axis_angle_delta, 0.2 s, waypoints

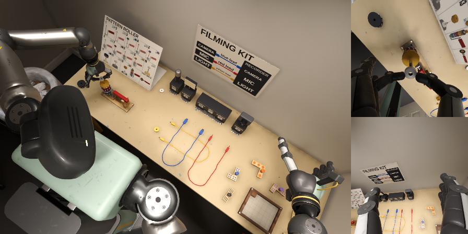R 399 -536 600, 92 9 -39, 2 -98 -20, 126, tips 0 -75 145, 23 74 147, 0 74 147, -23 74 147. L 444 392 186, 0 0 -100, 75 -66 0, 19, tips 0 21 129, 23 -77 145, 0 -16 131, -23 -78 145. Base. Camera 64 -264 1217, 36 17 -92, 52 -86 4

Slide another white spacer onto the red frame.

right position: 0.0 0.0 0.0; rotation: -0.35 -0.94 -0.02 0.1
left position: 0.3 0.3 -0.3; gripper: 0.5; thumb: 0.0 -0.6 -0.3; index: 0.0 0.0 0.0; middle: 0.0 0.9 -0.4; ring: 0.0 -0.1 0.0
base: 0.0 -0.1 0.0
